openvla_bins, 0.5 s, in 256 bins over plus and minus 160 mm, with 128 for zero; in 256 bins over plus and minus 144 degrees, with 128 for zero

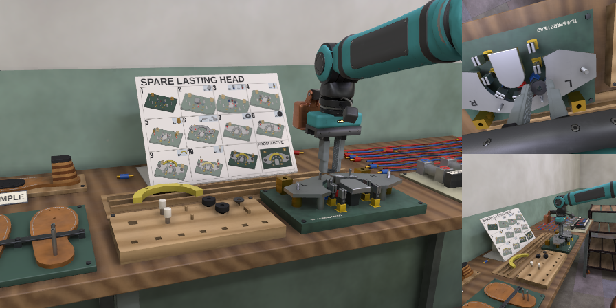R 218 27 993, -2 96 28, -93 8 -35, 23. Base. Camera 379, 2 -96 -28

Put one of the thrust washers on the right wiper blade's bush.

220 119 162 128 128 128 0 128 128 128
